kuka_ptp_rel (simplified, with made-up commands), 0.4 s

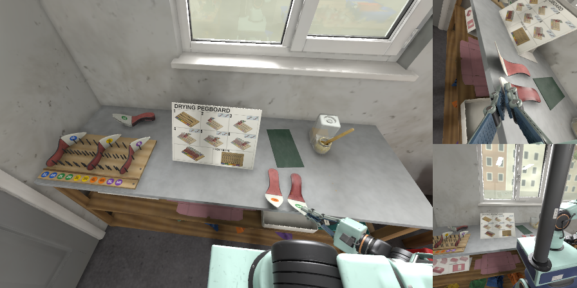R joints 92 67 16 115 45 51 -49, 296 -190 47, 64 62 -46, 64 -9 77, 3. Torso joints 409. Base. Head 6 49. Camera -2 143 763, 66 7 -75, 10 -99 0

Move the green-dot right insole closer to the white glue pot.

PTP_REL {A1 -0.39, A2 -3.29, A3 -0.09, A4 -0.15, A5 -0.65, A6 2.69, A7 2.55}
GRIP(0.0)
